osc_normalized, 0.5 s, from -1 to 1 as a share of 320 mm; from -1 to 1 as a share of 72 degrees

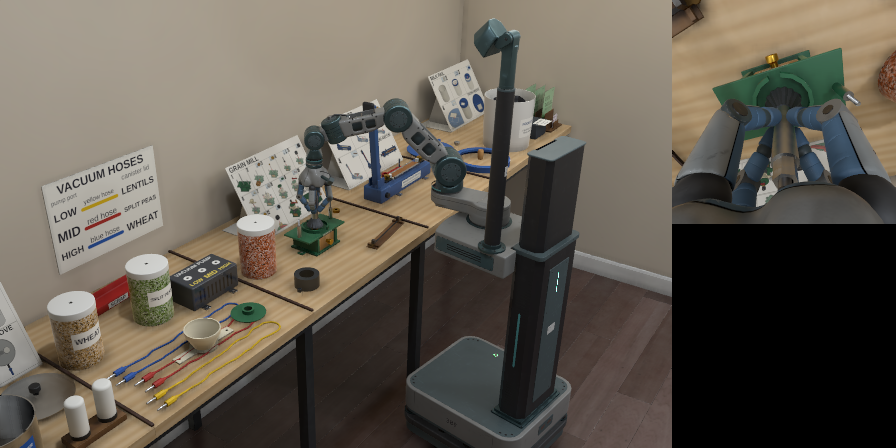R 540 377 150, 1 1 -100, 81 59 2, 16, tips 0 -17 156, 17 0 156, 0 17 157, -17 0 157. Base. Camera -1193 2016 1280, 63 -63 -45, -71 -70 -1

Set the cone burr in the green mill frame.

[0.000, 0.000, 0.002, 0.000, 0.000, 0.000, 0.55, 0.000, -0.100, 0.033, 0.144, 0.003, 0.073, 0.000, 0.149, 0.082, -0.148, 0.003, 0.079, 0.000, 0.000, 0.000]
